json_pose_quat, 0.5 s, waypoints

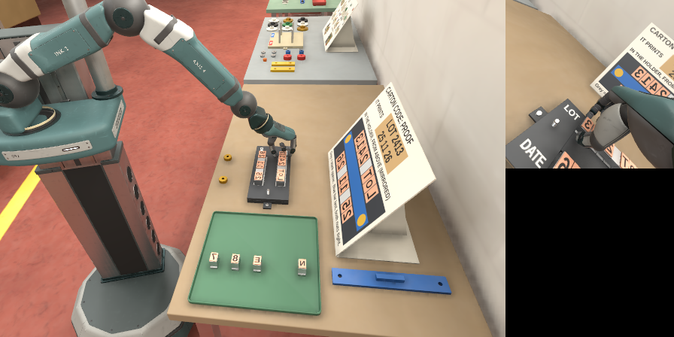R 68 679 39, -8 2 -100, 15 99 1, 17, tips 15 25 124, 15 70 125, 6 43 73. Base. Camera 885 461 671, -77 11 -63, 18 98 -5
{"arm": {"position": [0.068, 0.679, 0.039], "rotation": [0.042, -0.076, -0.996, -0.008], "gripper": 0.017, "thumb": [0.015, 0.025, 0.124], "index": [0.015, 0.070, 0.125], "middle": [0.006, 0.043, 0.073]}, "base": [0.000, 0.000, 0.000]}

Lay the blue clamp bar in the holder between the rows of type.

{"arm": {"position": [0.098, 0.630, 0.071], "rotation": [0.037, -0.099, -0.994, -0.007], "middle": [0.006, 0.043, 0.074]}}
